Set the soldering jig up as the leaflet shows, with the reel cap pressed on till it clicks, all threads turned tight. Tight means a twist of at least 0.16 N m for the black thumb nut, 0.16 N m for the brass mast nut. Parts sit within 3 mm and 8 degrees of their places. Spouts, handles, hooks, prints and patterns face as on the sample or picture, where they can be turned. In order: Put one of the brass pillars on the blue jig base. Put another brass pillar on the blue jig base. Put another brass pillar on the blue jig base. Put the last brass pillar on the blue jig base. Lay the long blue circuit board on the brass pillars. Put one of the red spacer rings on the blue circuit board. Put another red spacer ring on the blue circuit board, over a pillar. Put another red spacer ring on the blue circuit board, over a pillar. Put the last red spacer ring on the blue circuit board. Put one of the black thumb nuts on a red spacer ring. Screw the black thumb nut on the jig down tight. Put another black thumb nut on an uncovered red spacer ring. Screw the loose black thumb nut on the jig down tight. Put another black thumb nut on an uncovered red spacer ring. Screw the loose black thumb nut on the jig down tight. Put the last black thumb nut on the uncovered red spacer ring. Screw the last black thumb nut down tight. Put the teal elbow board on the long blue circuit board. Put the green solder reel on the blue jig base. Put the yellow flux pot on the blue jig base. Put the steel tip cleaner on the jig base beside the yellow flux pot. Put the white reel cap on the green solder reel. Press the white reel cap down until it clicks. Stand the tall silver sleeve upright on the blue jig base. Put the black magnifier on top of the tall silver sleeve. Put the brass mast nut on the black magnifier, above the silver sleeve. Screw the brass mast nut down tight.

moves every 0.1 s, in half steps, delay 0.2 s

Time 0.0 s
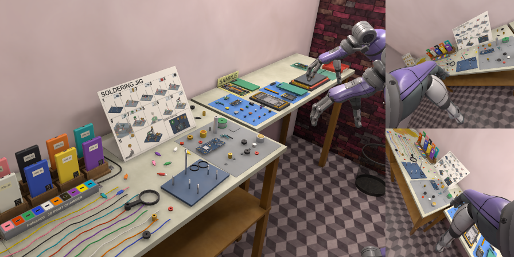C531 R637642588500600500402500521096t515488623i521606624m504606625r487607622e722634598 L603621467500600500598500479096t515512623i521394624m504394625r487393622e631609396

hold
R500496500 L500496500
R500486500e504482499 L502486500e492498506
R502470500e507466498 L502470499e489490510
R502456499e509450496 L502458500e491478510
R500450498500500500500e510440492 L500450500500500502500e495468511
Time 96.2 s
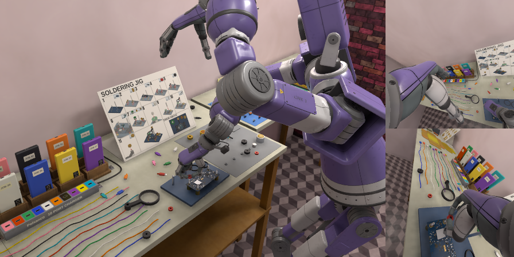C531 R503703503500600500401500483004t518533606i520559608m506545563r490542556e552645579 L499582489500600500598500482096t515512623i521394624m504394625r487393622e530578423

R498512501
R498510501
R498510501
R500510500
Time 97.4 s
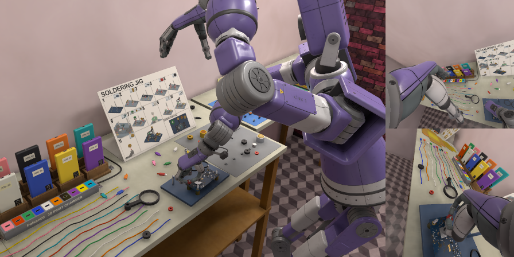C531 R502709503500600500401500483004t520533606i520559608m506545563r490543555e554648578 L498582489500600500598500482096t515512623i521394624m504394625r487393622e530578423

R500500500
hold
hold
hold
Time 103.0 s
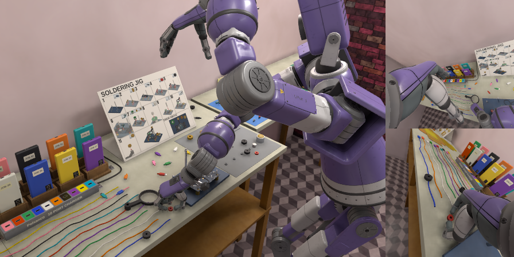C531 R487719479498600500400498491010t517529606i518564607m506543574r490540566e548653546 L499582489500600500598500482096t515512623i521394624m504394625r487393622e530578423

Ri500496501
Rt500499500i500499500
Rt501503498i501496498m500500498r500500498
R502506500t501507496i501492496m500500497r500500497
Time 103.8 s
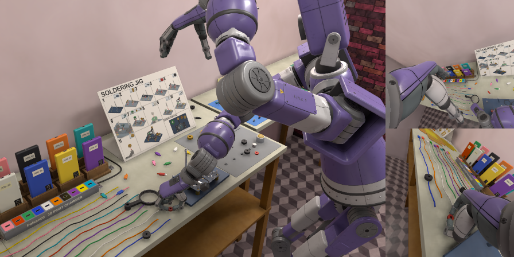C531 R487720479498600500400498491004t517533605i518560607m507543571r490540563e548653546 L499582489500600500598500482096t515512623i521394624m504394625r487393622e530578423

Rm500500497r500501497
hold
Rm500500497r500501497
hold
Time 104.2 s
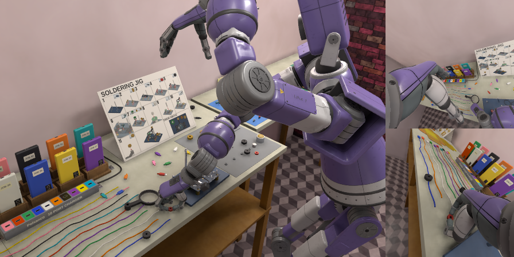C531 R487719479498600500400498491003t517533606i519560607m507543567r490541559e548653546 L499582489500600500598500482096t515512623i521394624m504394625r487393622e530578423

hold
R502502500m500501498r500501499
R502498500
R500492500e493490504
R500484502500498500500
R505472505500492500500
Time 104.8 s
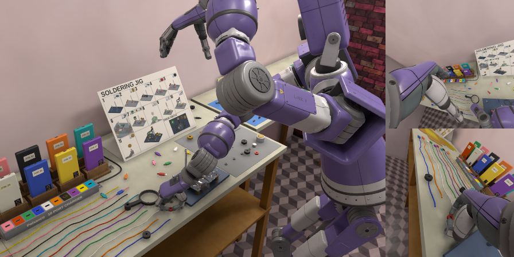C531 R487719479498600500400498491004t517533606i519560607m507544564r490542557e548653546 L498582489500600500598500482096t515512623i521394624m504394625r487393622e530578423

R510462509500482500500
R517458514500472498500
R524460520500466498500
R531466524500462498500
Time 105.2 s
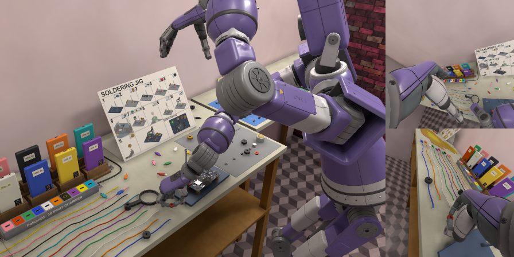C531 R488714480498600500401498485004t517533606i519560608m507544563r490542556e547650550 L499582488500600500598500482096t515512623i521394624m504394625r487393622e530578423

R533470524500462498500
R531474524500462498500e501468558
R531476524500462498500e501466556
R533478524500462498500e504468552
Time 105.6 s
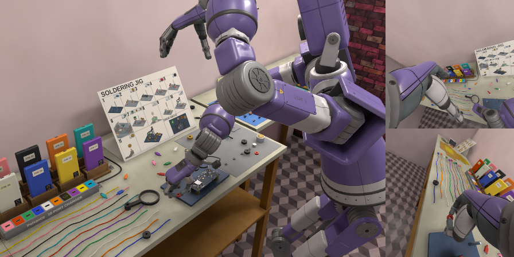C531 R494707484499600500408499461004t517533606i519560608m507544563r490542556e546646563 L499582489500600500598500482096t515512623i521394624m504394625r487393622e530578423

R535482525499462498500e507470549
R533484526499462498500
R533488526500464498500
R533492526500464498500
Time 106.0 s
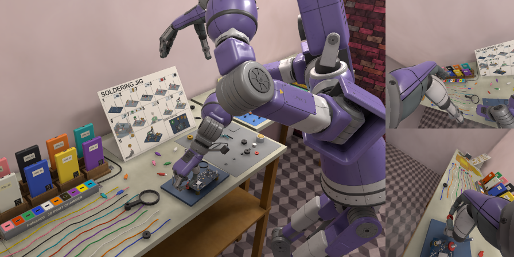C531 R501702489499600500422499437004t517533606i519560608m507544563r490542556e547639574 L499582489500600500598500482096t515512623i521394624m504394625r487393622e530578423

R533498524500464498500
R526508521500470500500
R519518515500478500500
R509516506500488500500
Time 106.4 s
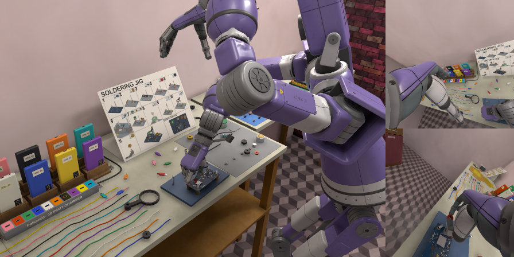C531 R509700495500600500443500418004t517533606i519560608m507544563r490542556e549633583 L499582489500600500598500482096t515512623i521394624m504394625r487393622e530578423

hold
R500502500
R500500500500500498500
hold
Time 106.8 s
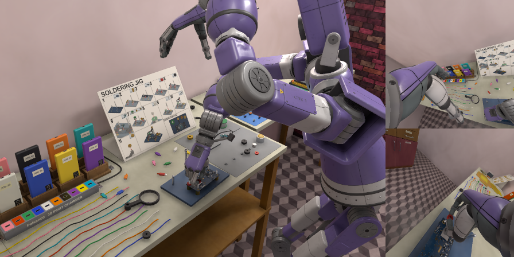C531 R510703496499600500450500414004t517533606i519560608m507544563r490542556e550633584 L498582489500600500598500482096t515512623i521394624m504394625r487393622e530578423

hold
hold
R498504500
R498508500
R499512498
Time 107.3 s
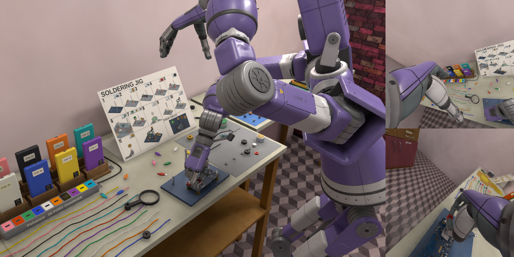C531 R510703496500600500450500414004t517533606i519560608m507544563r490542556e550633583 L499582489500600500598500482096t515512623i521394624m504394625r487393622e530578423

R499512498
R500512498
R500510500
R500510500
